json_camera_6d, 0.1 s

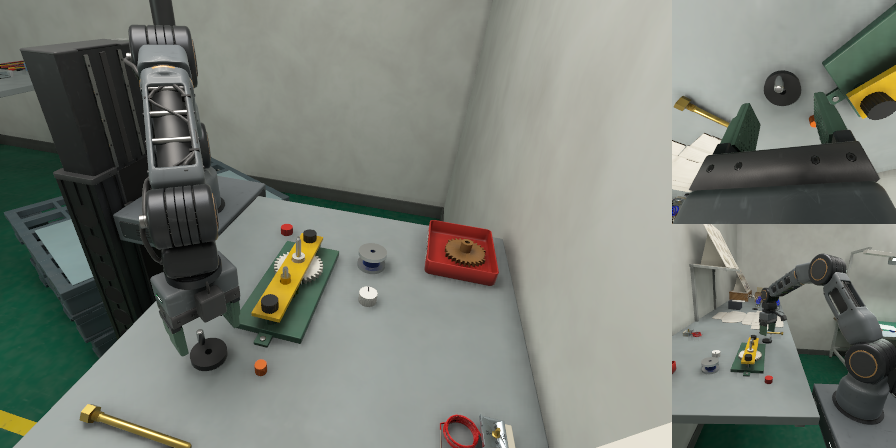R -189 150 536, -5 84 53, 73 -33 59, 68. Base. Camera 482, 5 -85 -53
{"arm": {"position": [-0.189, 0.150, 0.536], "rotation": [-0.677, -0.422, 0.603, 0.734, -0.329, 0.594], "gripper": 0.068}, "base": [0.000, 0.000, 0.000]}

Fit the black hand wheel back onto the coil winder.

{"arm": {"position": [-0.191, 0.156, 0.538], "rotation": [-0.684, -0.420, 0.597, 0.728, -0.327, 0.603], "gripper": 0.068}, "base": [0.000, 0.000, 0.000]}
